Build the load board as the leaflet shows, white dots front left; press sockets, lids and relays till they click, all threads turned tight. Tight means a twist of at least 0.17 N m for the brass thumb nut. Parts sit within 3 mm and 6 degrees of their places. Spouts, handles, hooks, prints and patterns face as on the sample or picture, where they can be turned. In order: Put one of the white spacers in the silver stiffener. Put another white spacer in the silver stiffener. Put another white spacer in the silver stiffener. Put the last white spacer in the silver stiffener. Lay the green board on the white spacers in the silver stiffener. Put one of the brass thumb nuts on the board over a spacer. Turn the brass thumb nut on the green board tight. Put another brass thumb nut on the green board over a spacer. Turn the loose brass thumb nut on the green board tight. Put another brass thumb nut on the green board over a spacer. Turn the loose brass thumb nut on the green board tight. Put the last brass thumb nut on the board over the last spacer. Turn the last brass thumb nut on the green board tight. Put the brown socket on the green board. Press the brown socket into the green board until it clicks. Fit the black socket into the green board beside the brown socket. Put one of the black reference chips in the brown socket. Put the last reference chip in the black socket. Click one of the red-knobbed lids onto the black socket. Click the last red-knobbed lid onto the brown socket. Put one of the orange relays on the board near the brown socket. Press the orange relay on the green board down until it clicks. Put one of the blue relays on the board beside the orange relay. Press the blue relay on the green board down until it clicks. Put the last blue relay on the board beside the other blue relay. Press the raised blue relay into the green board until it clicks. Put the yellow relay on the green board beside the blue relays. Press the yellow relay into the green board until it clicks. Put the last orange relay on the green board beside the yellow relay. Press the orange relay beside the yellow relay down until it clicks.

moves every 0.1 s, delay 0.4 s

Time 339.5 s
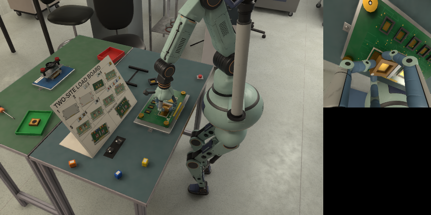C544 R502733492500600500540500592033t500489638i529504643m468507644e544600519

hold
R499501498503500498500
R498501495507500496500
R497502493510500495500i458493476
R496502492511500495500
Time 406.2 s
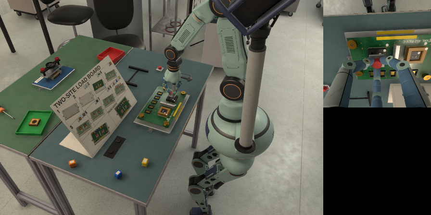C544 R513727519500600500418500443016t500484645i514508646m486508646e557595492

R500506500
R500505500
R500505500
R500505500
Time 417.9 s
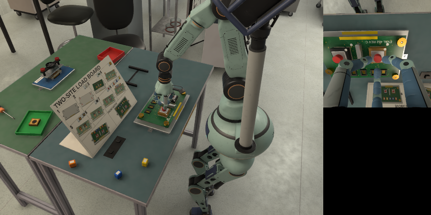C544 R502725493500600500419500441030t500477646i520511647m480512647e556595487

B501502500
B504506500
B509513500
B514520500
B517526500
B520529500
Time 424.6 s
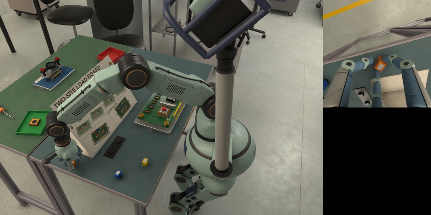C544 R402741413500600499464501593028t500482647i521512647m479511647e474635436

Rt500505500
Rt500505500
hold
Rt500503498i494497498m506498498
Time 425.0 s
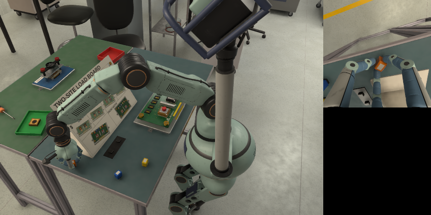C544 R402741413500600499464501593023t500489647i521512647m479511647e474635436

Rt500505496i490494496m510495496
Rt500507495i487493494m512493494
Rt500506496m511494495
hold
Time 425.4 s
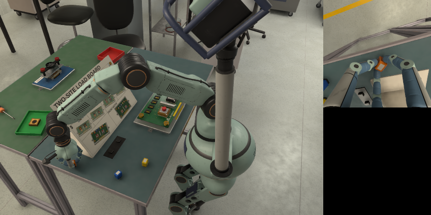C544 R402741413500600499464501593021t500493647i521512647m479512647e474635436

Rt500505497i489495495
hold
hold
R500494500
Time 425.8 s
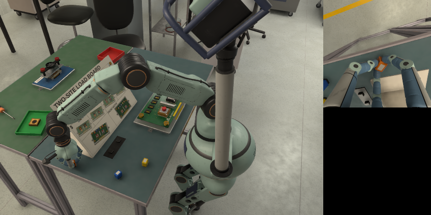C544 R402741413500600499464501593017t500494645i520510646m481510646e474635436

R500486500
R503475501501498500500
R508467503501496500500
R517468507500492500500
R526475512500487500500
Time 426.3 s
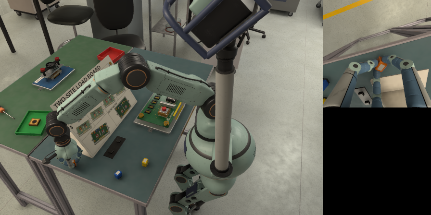C544 R402739413500600499464501593017t500494645i520510646m480510646e475634436

R535487518500481500500
R541496525500476499500
R544499533500471499500
R542500538500468499500
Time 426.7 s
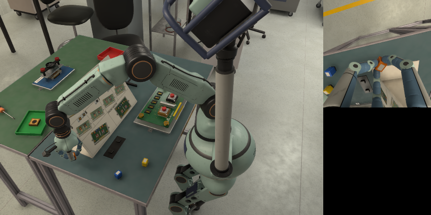C544 R408726415500600499455500589017t500494645i520510646m480510646e483623439

R541500542500465499500
R539500544501464499500
R537500545501464500500
R536500546500464500500
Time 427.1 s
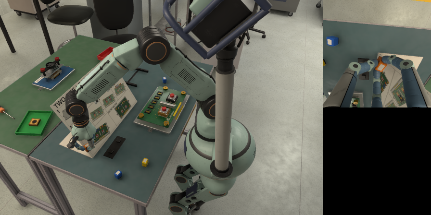C544 R426724427499600499425500566017t500494645i520510646m480510646e496610446

R536500546500465499500
R536500546501464499500
R535500546501464499500t500504498i488495495m511495495
R535500547501464499500
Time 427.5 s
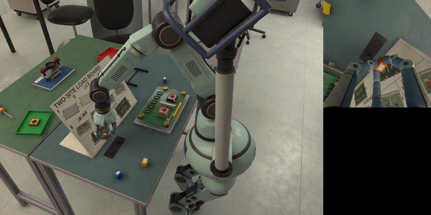C544 R443724447499600499402499517017t500494645i520510646m480510646e508602454

R535500546501464500500
R535500546501464500500
R533501544501466499500
R531502541501468499500
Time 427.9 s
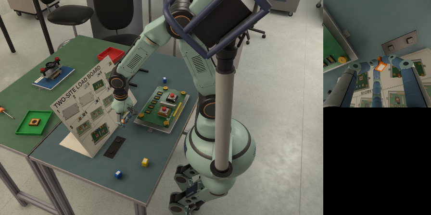C544 R459725467499600499407499464017t500494645i519510646m480510646e518598460

R525505533501474500500
R519508526501480500500
R511510517501488499500
R505510509501494499500
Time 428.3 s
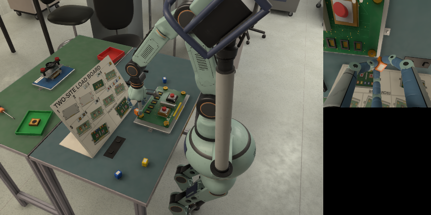C544 R474725487499600499438499422018t500494645i519510646m480510646e525596463

R501506503
hold
R500500500
hold
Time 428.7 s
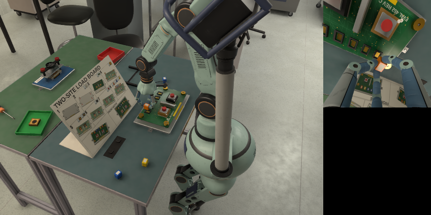C544 R481728496499600499460499408018t500494645i519510646m480510646e523596467

hold
hold
hold
R500501500500499500500
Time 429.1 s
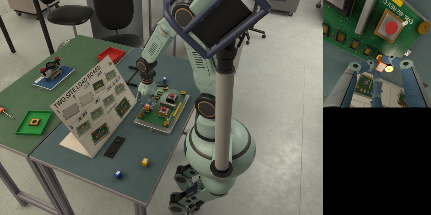C544 R482730497500600500461500408018t500494645i519510646m480510646e523597467

R500504501
R499505501500499500500
R499505501
R500505500
R501506500
R500506500
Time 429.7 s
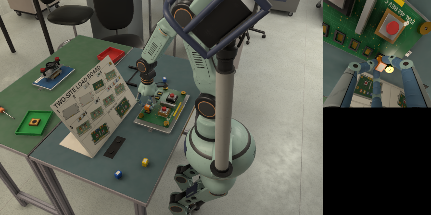C544 R481731497500600500462500408018t500494645i519510646m480510646e522597468

R499507500
R499508500m511497496
R500509500
R500508499
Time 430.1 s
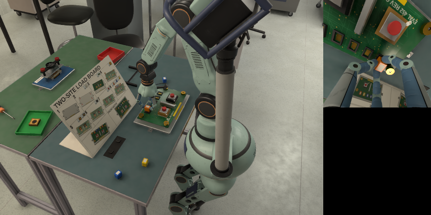C544 R482732497500600500462499407017t500494645i520510646m481509645e520598469

hold
hold
hold
R499506499
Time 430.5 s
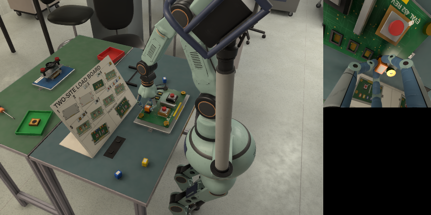C544 R482734497500600500462499408016t500494645i520508645m481508645e519599470

R500508499t500503499i487498496m511499497
R500509499
R499508499
R499506499
R500505499t500504498i486500495
hold
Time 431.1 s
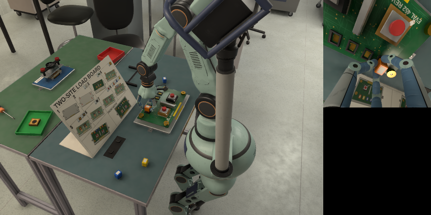C544 R482736497499600500462499408016t500494645i520507645m481508644e518599470

hold
Rt500505498i485499495m512498496
Rt500512493i477496490m520495491
Rt500517489i471492484m526491485
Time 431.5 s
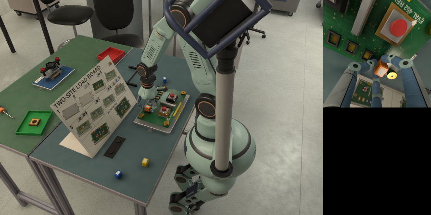C544 R482736497499600500462499407015t500494645i520507645m482507644e517599471

hold
Rt500516490i471492484m526491486
R499504498
R499505498
R499506498i470492484
R499507498
R499507498t500518488i474489485m525489486
R499507498
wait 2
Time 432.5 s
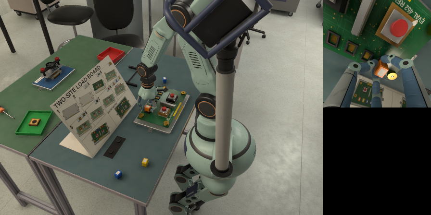C544 R482737498499600500462499407014t500495645i519507644m482507644e517600471

R499505499t500512493i483494493m516494493
R499502499t500502499i497499499m503499499
Rt500498500i501501500m499501500
R500502499t500497500i502502500m497502500
Rt500489500i506505501m493505501
R500501499t500479501i510510502m489510502
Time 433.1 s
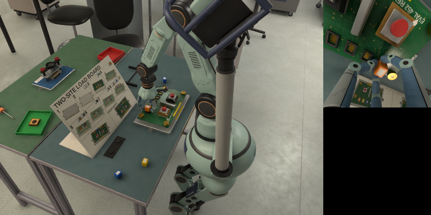C544 R482737498500600499462499407015t500494645i520506644m482506644e517600471

Ri508510502m492509502
R500499500i502505501m498504501
R500495501t500487503i496500501m504499501
R501491501t500489503i494498500
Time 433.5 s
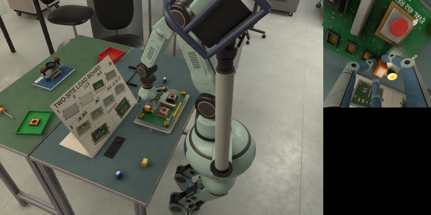C544 R481737497500600500462500408026t500487645i524509645m477509644e517600471

R501484500t500499501
R500480500t500503500i498499500m502500500
R499481499
R499484498
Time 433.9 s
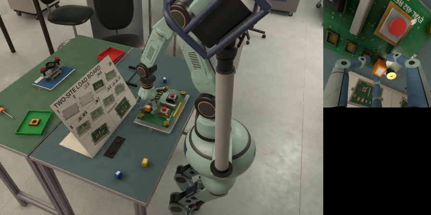C544 R481736497500600500462500408045t500470646i527515646m474514646e518599470

R498491495
R497497494
R498500496
hold
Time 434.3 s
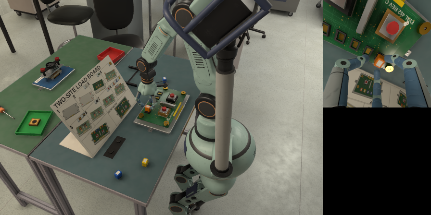C544 R481728497500600500462500407040t500472647i524514646m476514647e525596466

hold
Rt500505500i496498500m504497500
hold
Rt500505500i496498500m504498500
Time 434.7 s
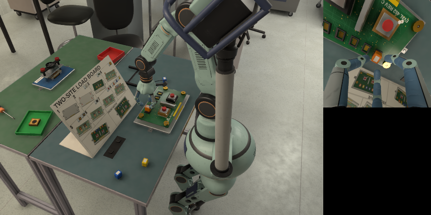C544 R481726495500600500462500407040t500472647i524514646m476514647e525596465

Rt500505500i496498500m504498500
Rt500505500i496498500m504498500
Rt500505500i496497500m504498500
Rt500505500i496497500m504497500
Rt500505500i496497500m504497500
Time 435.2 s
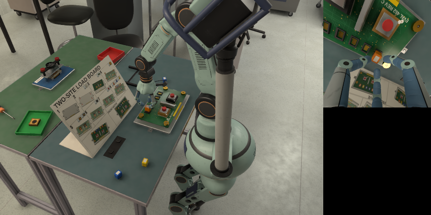C544 R481726495500600500462500407031t500477647i521512646m480512647e525596465

Rt500505500i496498500m504497500
Rt500505500i496498500m505498500
Rt500505500i496498500m505498500
Rt500505500i496497500m505498500
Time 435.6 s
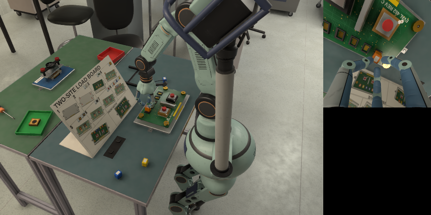C544 R481726495500600500462500407020t500483647i516509647m484509647e525596465

Rt500505500i495497500m505497500
Rt500505500i495497500m505497500
Rt500504500i495497500m505497500
Ri495497499
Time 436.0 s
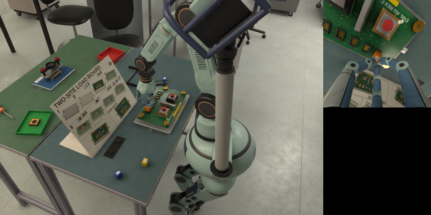C544 R481726495500600500462500407008t500489647i512507647m489506647e525596465

Rt500505498i494497497m506496497
Rt500506497i494497496m507496496
Ri494497497
Rt500506497i494496497m507496496
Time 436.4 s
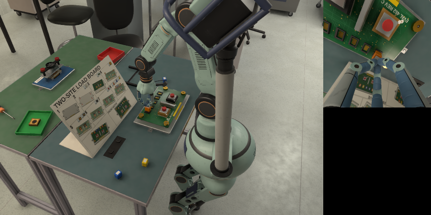C544 R481726495500600500462500407000t500493648i508504648m493504648e525596465

hold
R500502500
R500504500
R500504500
R500504500t500505497m506496496
R500504500
R500504500i494497496
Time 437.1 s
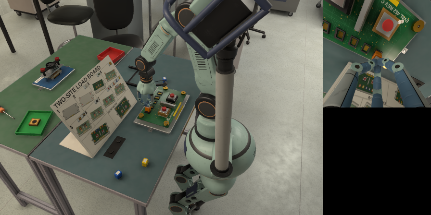C544 R481727495500600500462500407000t500494647i507504648m494504648e525596465

R500506500i494497497
R500508500
R501509501m505496497
R501510501t500504498
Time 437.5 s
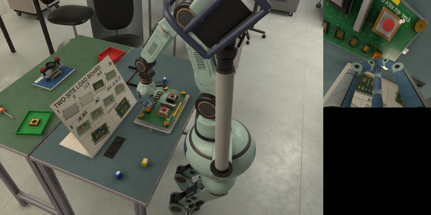C544 R481728495500600500462499407000t500494647i507504647m494504647e524596466

R501511501t500508496i491494494m510493494
R501512501t500512494i486491491m515490491
hold
Rt500512494
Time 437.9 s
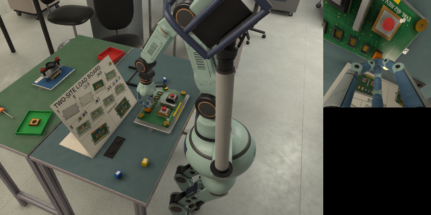C544 R480729495499600500462499407000t500494647i506505647m494505647e523596466

Ri485490491m515489491
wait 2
R501505501t500507496i490493494m510492494
R501501501t500499499i498498498m502497498
R501497501t500493500i504501500m496500500
R501493499m495501500
R498491491500497500500
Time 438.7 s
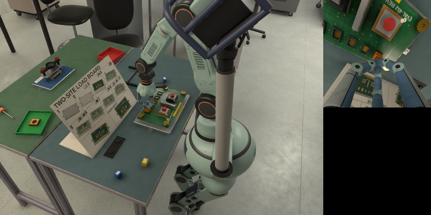C544 R480729495499600500462499407000t500495647i506505647m495505647e523597467

R494491482500493500500t500495500i505503500m495503500
R490493471500488500500t500484500i514508500m486508500
R487496461500483500500t500483500i515509500m485508500
R485498453500480500500m488507500
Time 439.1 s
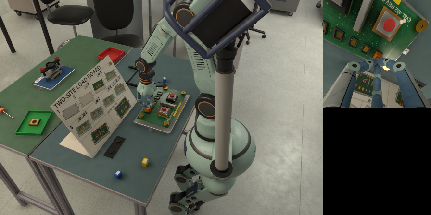C544 R480727494500600500464499407006t500489647i510505646m491505647e525596465

R483499448499479500500t500495500
R483500446499478500500
R483501446499478500500
R482500445499477500500
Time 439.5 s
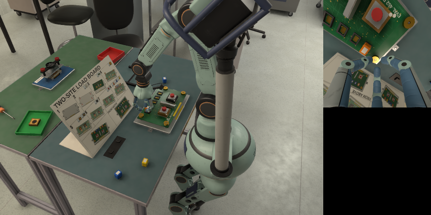C544 R476725480500600500483500402034t500474647i521512646m479512647e527595460

R482500446499478500500
R482501446499478500500
R482501445499477500500
R482500446499478500500
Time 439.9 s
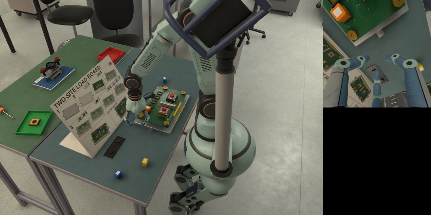C544 R468725457500600501516501401042t500471647i525515647m475514647e523596456

R482500445498478500500
R482503447498478500500
R483506450499480500500
R486512459499483501500
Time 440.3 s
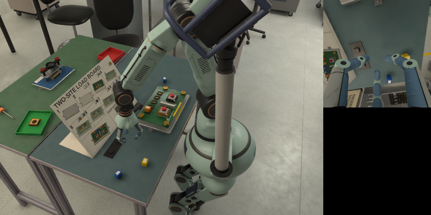C544 R460725433500600501548501413042t500471647i525515647m475514647e515599449

R490518470499487501500
R494517484499493500500
R498513494
R499507498
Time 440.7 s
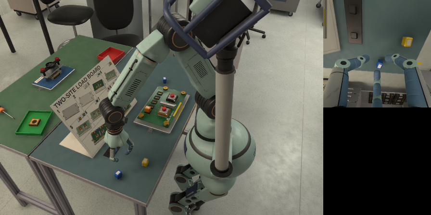C544 R453726410500600500573500432042t500471647i525515647m475514647e506604439

R500503500
hold
hold
hold
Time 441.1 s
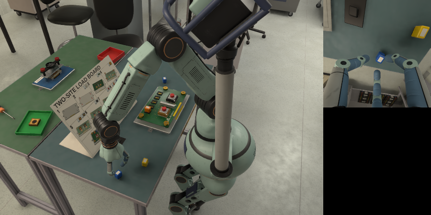C544 R451733404500600500579500439042t500471647i525515647m475514647e501608435

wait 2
R500504500
R500509500
R500513500
R500514499500499500500
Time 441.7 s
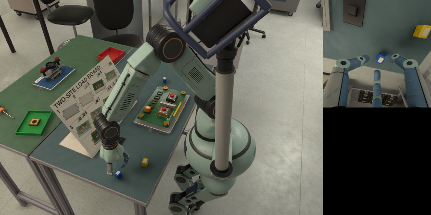C544 R451733404500600500579500439042t500471647i525515647m475514647e501608436

R500513500
R500510500
R501506500
hold
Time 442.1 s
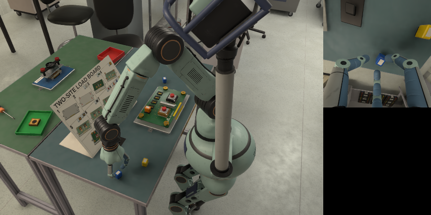C544 R451737404500600500579500439042t500471647i525515647m475514647e499610434

R500500500
Rt500505500i496498500m504498500
hold
Rt500505500i496498500m504498500
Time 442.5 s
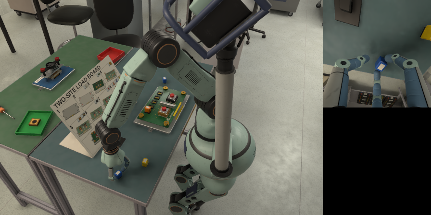C544 R451741404500600500580500439042t500471647i525515647m475514647e497612433

Rt500505500i496497500m504497500
Rt500505500i496497500m504497500
Rt500505500i498499500m502499500
Rt500505500i500501500m500501500
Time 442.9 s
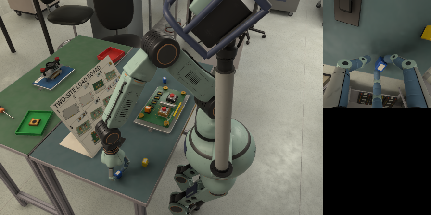C544 R451741404500600500580500439034t500476647i522513647m478513647e497611433

Rt500505500
Rt500505500
Rt500505500
Rt500505500
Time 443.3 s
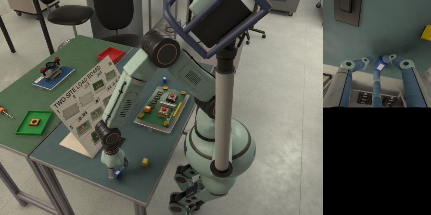C544 R451741404500600500580500439028t500482647i521511647m479511647e497611433

Rt500505500
Rt500505500
Rt500505500
Rt500502499i498499499m502499499
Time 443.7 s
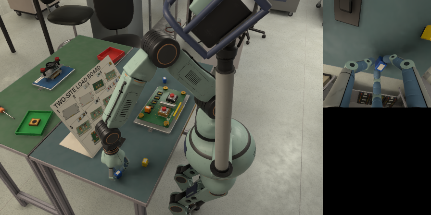C544 R451741404500600500580500439025t500488647i521512647m479512647e497611433

Rt500504497i492496497m508496497
Rt500509494i485492493m515492493
Rt500513492i480489490m520489490
hold
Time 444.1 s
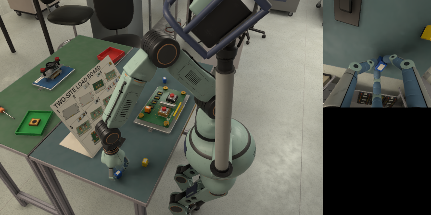C544 R451741404500600500580500439021t500493647i521512647m479512647e497611433

hold
R500493500t500511494
R500485500
R501472502500501500500
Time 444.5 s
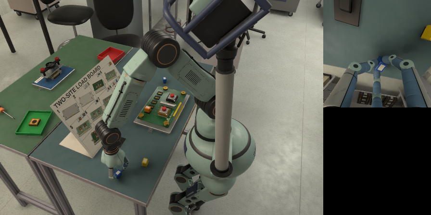C544 R451741404500600500580500439016t500495645i519510646m481510646e497612433

R502461506500503500500
R506459517500506500500
R510464529499510500500
R514477543499515500500
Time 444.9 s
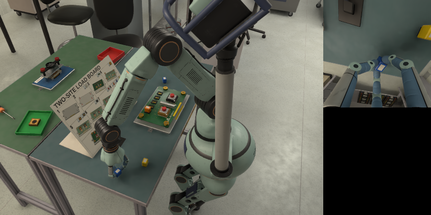C544 R451734404500600500579500439016t500495645i519510646m481510646e501608435

R517489553499519500500
R519496557499521500500
R520499558500522500500
R519500558500521499500
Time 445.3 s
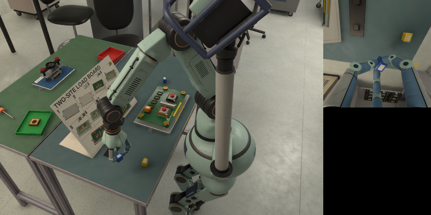C544 R455719416499600498569499428016t500495645i519510646m481510646e514599445

R519500559499521499500
R520501559499522500500
R520501559500522499500
R520500559500521499500
